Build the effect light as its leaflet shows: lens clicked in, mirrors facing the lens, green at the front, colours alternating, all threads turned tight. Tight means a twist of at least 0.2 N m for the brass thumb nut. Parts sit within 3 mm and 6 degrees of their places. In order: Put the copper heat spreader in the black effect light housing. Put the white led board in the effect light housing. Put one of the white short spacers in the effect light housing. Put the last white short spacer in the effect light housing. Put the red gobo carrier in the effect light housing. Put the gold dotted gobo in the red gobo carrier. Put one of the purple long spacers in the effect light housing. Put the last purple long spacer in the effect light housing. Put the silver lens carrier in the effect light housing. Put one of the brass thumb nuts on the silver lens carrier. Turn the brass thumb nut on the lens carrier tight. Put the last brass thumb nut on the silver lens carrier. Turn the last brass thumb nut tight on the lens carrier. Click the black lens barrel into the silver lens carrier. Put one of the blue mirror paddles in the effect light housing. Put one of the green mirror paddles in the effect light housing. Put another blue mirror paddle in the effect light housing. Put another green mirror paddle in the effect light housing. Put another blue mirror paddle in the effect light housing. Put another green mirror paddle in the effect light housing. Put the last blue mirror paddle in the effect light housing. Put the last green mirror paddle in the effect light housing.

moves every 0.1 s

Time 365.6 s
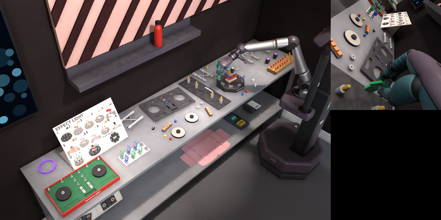C542 R602842738463593502426472438001t515537624i524553626m506554625r490543556l478541551e723785748

B501449500
B501454500
B501460500
B501466501
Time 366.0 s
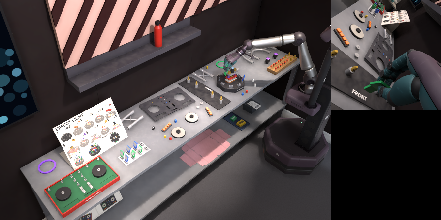C542 R616842750463593502426472438001t515537624i524553626m506554625r490543556l478541551e738785761

B501472501
B500478500
B500484500
B500491500
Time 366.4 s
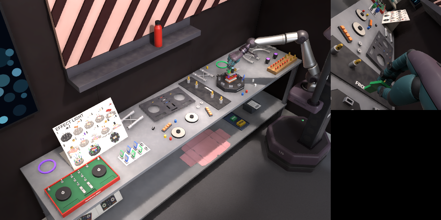C542 R622842756463593502427472438001t515537624i524553626m506554625r490543556l478541551e746785768

hold
hold
hold
hold
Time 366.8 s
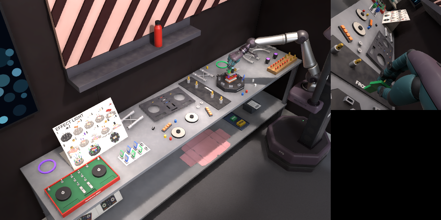C542 R622843756463593502427472438001t515537624i524553626m506554625r490543556l478541551e746785768

hold
R509491507
R517484515500501500500
R532479530
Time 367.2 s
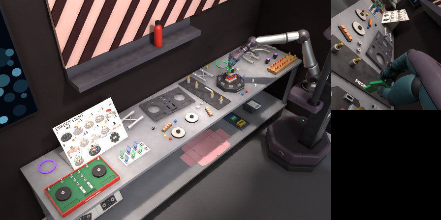C542 R625840759463593502426472438001t515537624i524553626m506554625r490543556l478541551e748785768

R545481542499502501500
R555492552499502501500
R559507556499503500500
R555529552
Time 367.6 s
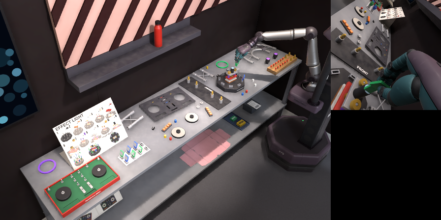C542 R641838774463593502425471441001t515537624i524553626m506554625r490543556l478541551e761780770

R548547545500502500500t501513495i498493498
R536562533
R526567523500501500500e498506518
R516561513
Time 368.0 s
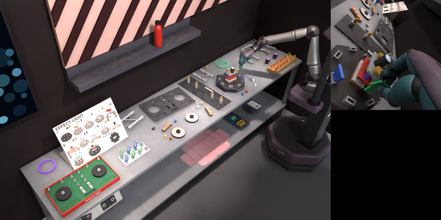C542 R652857785462593503424471442001t515538624i524554626m506554625r490543556l478541551e766780774

R509550507
R505531502
R503516501
hold
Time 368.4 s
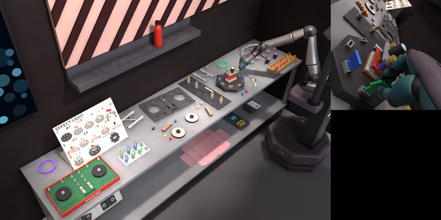C542 R653867786463593503424471442001t515538624i524554626m506554625r490543556l478541551e763782779

hold
hold
hold
R501500500497500501500
R500501501495500503500
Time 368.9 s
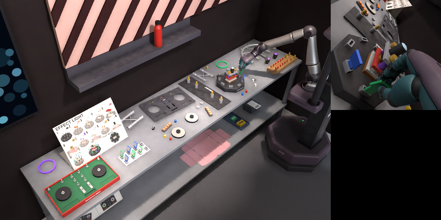C542 R653867786463593502424471442001t515538624i524554626m506554625r490543556l478541551e763782779

R499501501495500503500
R499501501496499502500
R498502500
R498503500
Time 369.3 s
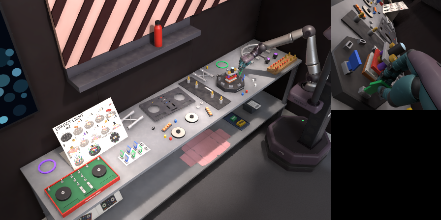C542 R652868786461592498425466443001t515538624i524554626m506554625r490543556l478541551e763783782

R497503500
R497503500
R498505500
R500507500
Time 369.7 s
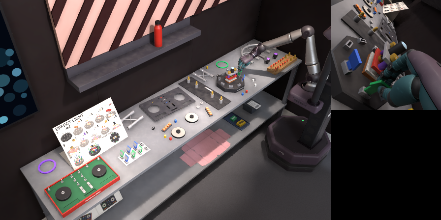C542 R651869786461592497425466443001t515538624i524554626m506554625r490543556l478541551e761784783

R501508500
R502509500
hold
hold
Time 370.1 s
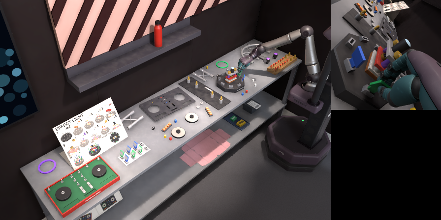C542 R651872786461592497425466443001t515538624i524554626m506554625r490543556l478541551e761785785

hold
R501500500
hold
hold
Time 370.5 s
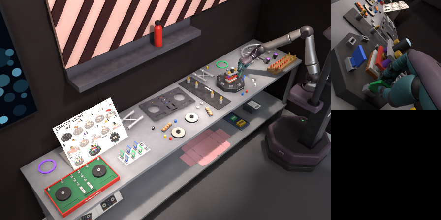C542 R651873786460592497425466443001t515538624i524554626m506554625r490543556l478541551e760785785

hold
R501499500500501500500t501510497i499494498m499495498
Rt500503499i500498499m500498499
Rt500499500i500501500m500501500
R502498500t500497500i500503500m500503500
R503490501t500495500i499505500m500505500
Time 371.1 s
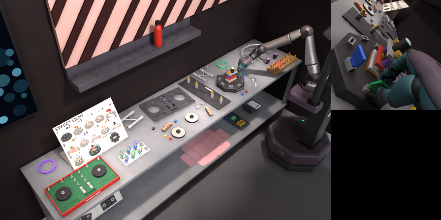C542 R651872786461592498425466444005t515536624i524555626m506556625r490543556l478541551e761785785

R505479502500499500500t500491500i499513499m500509500r500498504l500500503
R503466498499499499500t500495500i500509499l500499503
R499456490497498497500r500498507l501498506
R492452473492495493500i501500500m500501500r500500504l500499504
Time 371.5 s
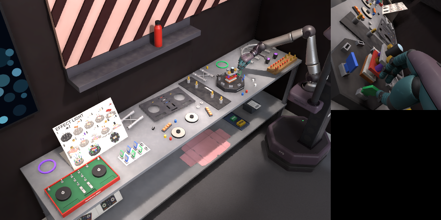C542 R652864786461592496425466443021t515529624i524565625m506564625r490541560l478540554e763783780

R486453457488493489500i500499500r500500502l500500503
R483461446485491486500r500500502l500500502
R482471444484491485500r500500502
R484483450486492487500r500500502
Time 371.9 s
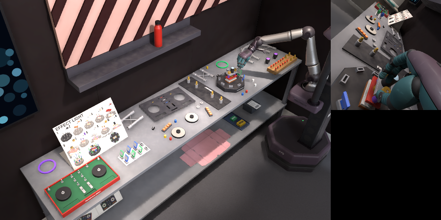C542 R647852771475595480426468441020t515529624i524564625m506564625r490541564l478540558e759783777

R488491461489494490500r500500502l501500501
R493497475493496494500
Rr500499501
Rl500500501
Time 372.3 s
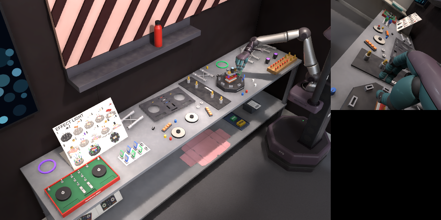C542 R644850760485594470426469440020t515529624i524564625m506564625r490541566l479539559e753785777

hold
hold
hold
B500501500
B500505500
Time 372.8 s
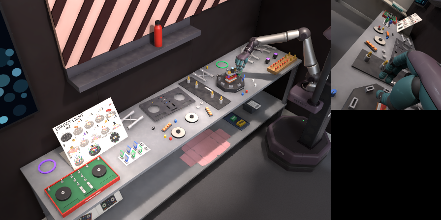C542 R644850760485594470426469440020t515529624i524564625m506564625r490540566l479539560e753785777

R501499500 B500510500
B500516500
B500521500
B499527500
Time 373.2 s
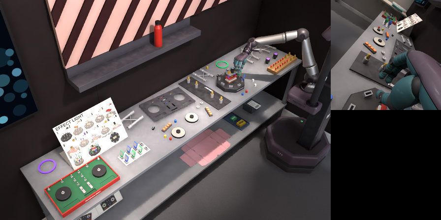C542 R639850756485594470426469440020t515529624i524564625m506564625r490540566l479539560e748785773

B499532500
B499536500
B500541500
B500545500
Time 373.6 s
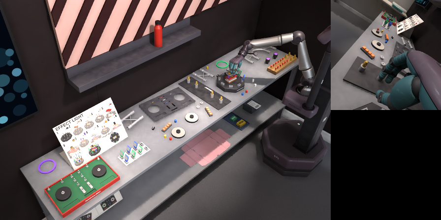C542 R628850746485594470426469440020t515529624i524564625m506564625r490540566l479539560e737785763

B499550500
B499554500
B499558499
B499561499
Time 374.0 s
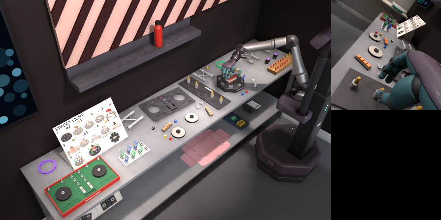C542 R611850731485594470426469440020t515529624i524564625m506564625r490540566l479539560e720785748

B499564500
B499566500
B499569500
B499571500
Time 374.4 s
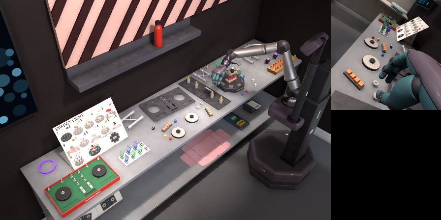C542 R590850712485594470426469440020t515529624i524564625m506564625r490540566l479539560e699785729

B499573500
B499574500
B499575500
B499576500
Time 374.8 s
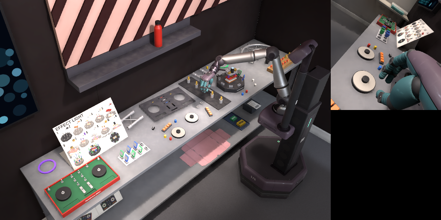C542 R567850691485594470426469440020t515529624i524564625m506564625r490540566l479539560e675785708

B498576499
B498576499
B499575500
B499574500
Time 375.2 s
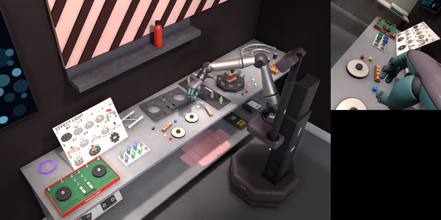C542 R542850669485594470426469441020t515529624i524564625m506564625r490540566l479539560e651785687

B499572500
B499571500
B499569500
B499566500
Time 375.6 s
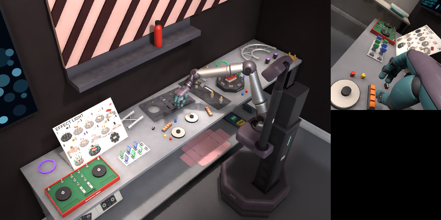C542 R520850649485594470426469441020t515529624i524564625m506564625r490540566l479539560e629785666

B499563500
B499560500
B499556499
B499553499
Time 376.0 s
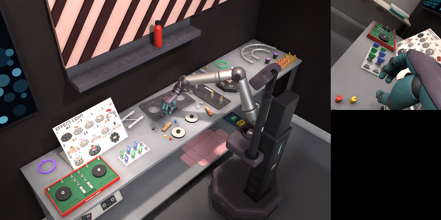C542 R500850632485594470426469441020t515529624i524564625m506564625r490540566l479539560e609785649

B499549500
B499544500
B500539500
B500535500
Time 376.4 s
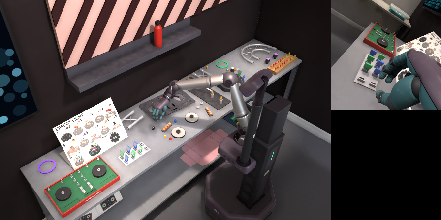C542 R486850619485594470426469441020t515529624i524564625m506564625r490540566l479539560e595785636

B500530500
B499525500
B499520500
B500514500
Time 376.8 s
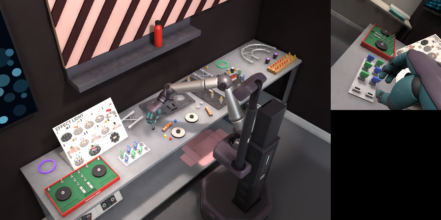C542 R478850612485594470426469441020t515529624i524564625m506564625r490540566l479539560e587785629

B500509500
hold
hold
hold
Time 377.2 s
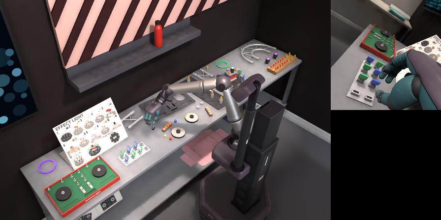C542 R476850610485594470426469441020t515529624i524564625m506564625r490540566l479539560e585785627

hold
hold
R490504495497498497500
R478509490494496494500
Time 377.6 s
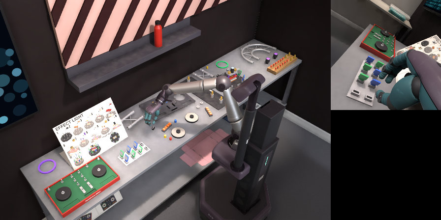C542 R475850610485594469426469441020t515529624i524564625m506564625r490540566l479539560e584786628

R462521484489492489500
R450532479486490486500
R445541477485490484500
R447547477486490484500
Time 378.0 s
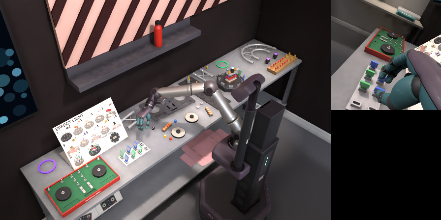C542 R462858604501590456428471438020t515529624i524564625m506564625r490540566l479539560e564801633

R460545482490493488500
R475539488493495492500
R488525494
R496513497
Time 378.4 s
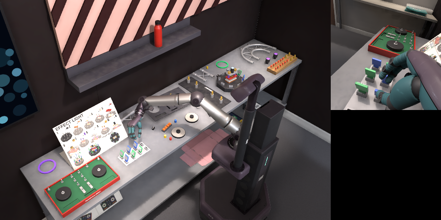C542 R452871599515585449429473435020t515529624i524564625m506564625r490540566l479539560e548820633

hold
hold
hold
hold
R499509498
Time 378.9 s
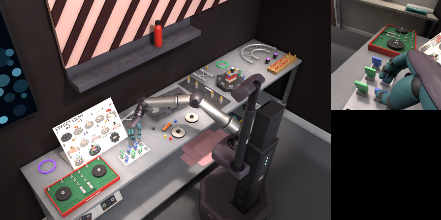C542 R451872599515584448429473435020t515529624i524564625m506564625r490540566l479539560e547822633

R496519496
R495527494
R494528494
R497520495
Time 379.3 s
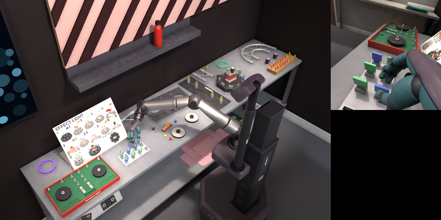C542 R450879597515584448429473435020t515529624i524564625m506564625r490540566l479539560e545826632

hold
R500503499
hold
hold
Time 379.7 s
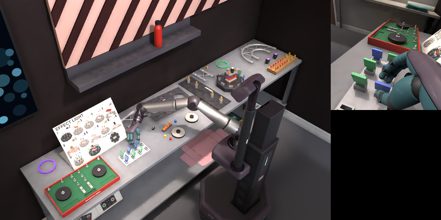C542 R449882597515584448429473435020t515529624i524564625m506564625r490540566l479539560e544827632

hold
Rt500504500i500496500m500496500
hold
Ri500496500m500495500
Rt500503500i500496500m500495500
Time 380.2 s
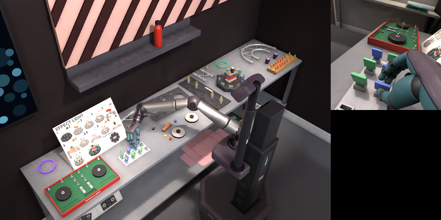C542 R449882597515584448429473435013t515533624i524561625m506560625r490540566l479539560e544827632

Rt500503500i500496500m500495500
R501499500500501500500i500495500m500495500
Rt500503500i500495500m500495500
Rt500503500i500495500m500495500
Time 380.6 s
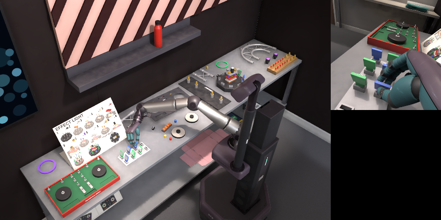C542 R449882597515584448428473436005t515535624i524555625m506555626r490540566l479539560e544827632

R502498500500500501500t500499500i500495500m500501500
R502496500t500505498i499499499m500498498l500500499
R502492500t501511497i498497498m499495497r500500497l500500497
R502486500t502515495i498496497m499493496
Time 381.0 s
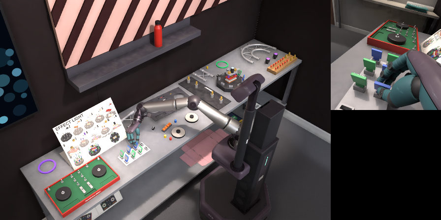C542 R449881597514584448429472436003t515536624i524554625m506554625r490540565l479539559e545826632

R502476501501500500500t502513496i499495498m499493497r500500497l501500497
R505468503502502500500i499493498r500500497l501501498
R515459514506509501500r500500497l501501498
R527455526511518502500t501512496i498493497r500500497l500500498e549428497
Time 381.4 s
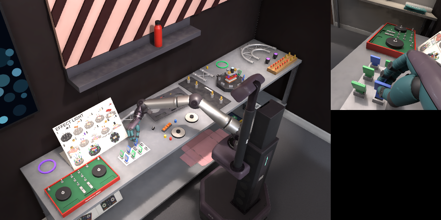C542 R450873598513586450427474437001t515537624i524554625m506553625r490540561l479540555e547821632

R541457540516527502500r500500497l500500498e569412491
R551464550519534501500e581412480
R558472557519539499500r500501498l500501498e583422470
R561478561519541497500
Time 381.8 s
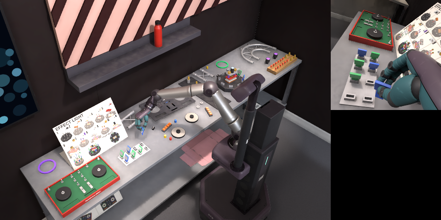C542 R463861612497593464410482460001t515537624i523554625m506553625r490540558l479541553e570794628

R562483563517542496500
R561485564515543494500r499501499l500501499
R561488565513543493500
R561489565511544493500
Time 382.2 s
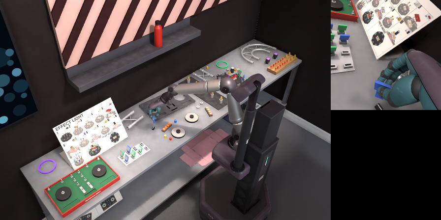C542 R481857633491598484400491502001t515537624i523554625m506553625r490541557l478542552e591779615

R561491566509544492500t501512496r500501499l500500499
R561492566508545492500
R561494567506545492500
R561495568504545493500
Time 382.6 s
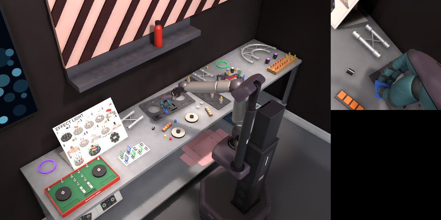C542 R500854654494600496412497547001t515537624i523554625m506553625r490542556l478542551e603776606

R561497569503545494500
R561498570502545495500
R562499570501546496500
R562499570501546497500
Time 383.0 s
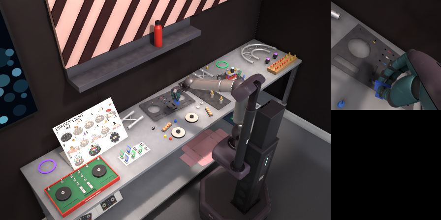C542 R519854676498600499444500583001t515537624i523554625m506553625r490542556l478542551e605775604

R562500570501546498500
R562500570501546500500
R563502570502546501500e470507510
R563502570503546502500t500512496i499494498r500501500
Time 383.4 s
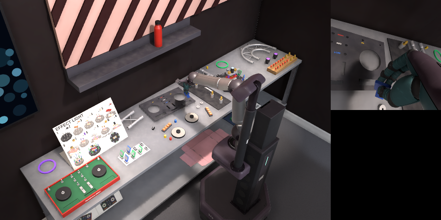C542 R538854697498600500490500600001t515537624i523554625m506553625r490542556l478542551e600776606

R563503569504546503500
R562503569505545504500
R562504568507545504500
R562505567509545504500
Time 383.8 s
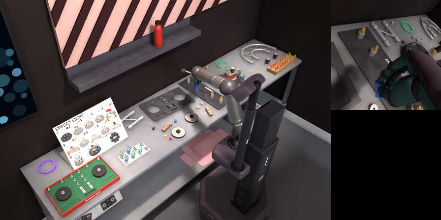C542 R557855719495600506538497592001t515537624i523554625m506553625r490543556l478542551e588780612

R562506566511545504500
R561506565512544503500
R560508564514543502500
R558509563516543501500
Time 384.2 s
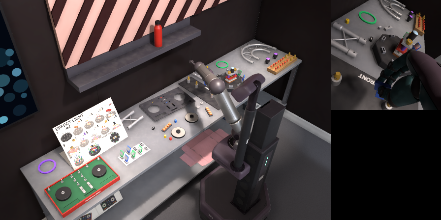C542 R576857741497598520577490563001t515537624i523554625m506553625r490543556l478542551e574790626

R557510562518542499500
R555512562519542497500
R553514560519540494500
R550517557519538492500
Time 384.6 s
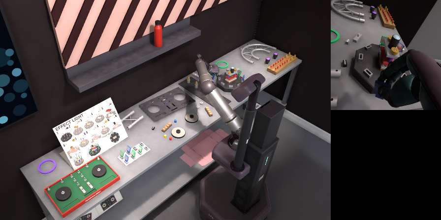C542 R594860761512592536596480519001t515537624i523554625m506553625r490543556l478542551e566808646

R540521545516531492500
R529524532513522494500
R516519518508513496500
R508511508
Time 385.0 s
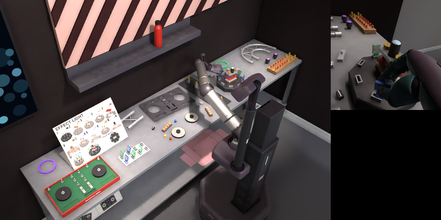C542 R605867774530585543595472488001t515537624i523554625m506553625r490543556l478542551e568827664

hold
hold
hold
hold
R501500500499499499500
